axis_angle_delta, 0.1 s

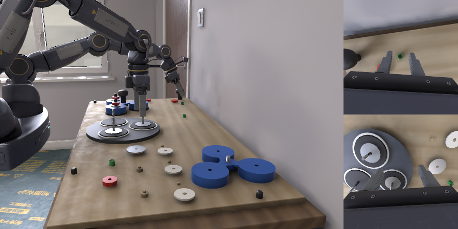R 519 -134 117, 1 0 -100, 12 -99 0, 78. L 771 324 77, 42 -10 -90, -23 -97 0, 37. Base. Camera 448 -1061 358, 18 95 -27, 98 -19 0

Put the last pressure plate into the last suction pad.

right position: -1.0 -4.9 -0.6; rotation: -0.85 0.51 -0.16 0.2
left position: 0.0 0.0 0.0
base: 0.0 0.0 0.0
